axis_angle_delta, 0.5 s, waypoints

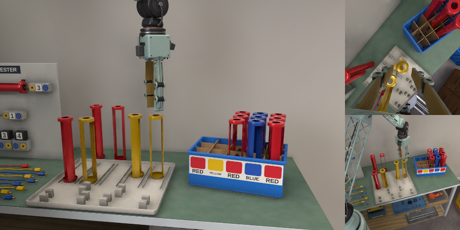R 805 145 1097, 0 0 -100, 0 -100 0, 69. Base. Camera 374 -948 1311, 41 89 -22, 91 -42 -1

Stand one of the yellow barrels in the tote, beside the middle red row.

position: -0.1 0.0 -4.3; rotation: 0.74 0.66 -0.14 0.1
base: 0.0 0.0 0.0
